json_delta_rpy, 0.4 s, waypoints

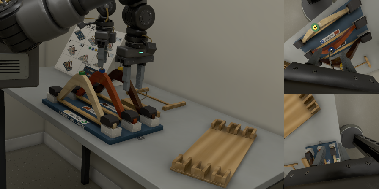R 401 -220 1042, 0 0 -100, -96 -28 0, 40. L 421 96 1039, 0 0 -100, 50 87 0, 60. Base. Camera -73 -1178 1359, 45 84 -30, 89 -44 9

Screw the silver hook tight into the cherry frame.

{"right": {"position": {"x": 0.0, "y": 0.1, "z": 0.1}}, "left": {"position": {"x": 0.0, "y": 0.1, "z": 0.1}, "rotation": {"roll": 0.0, "pitch": 0.0, "yaw": -0.3}, "grip": 0.18}, "base": {"forward": 0.1, "left": 0.0, "turn_left": 0.0}}
